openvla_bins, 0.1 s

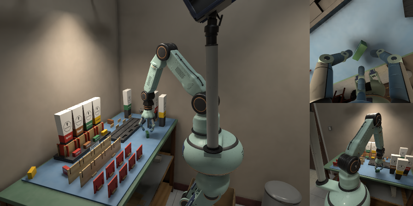R -48 188 1509, 0 96 28, 98 -6 19, 50, tips 0 -33 146, 28 16 147, -29 16 146. Base. Camera 693, 1 -96 -29

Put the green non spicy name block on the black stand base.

128 129 128 128 128 128 89 128 128 128 128 128 128 128 128 128 128 128 128
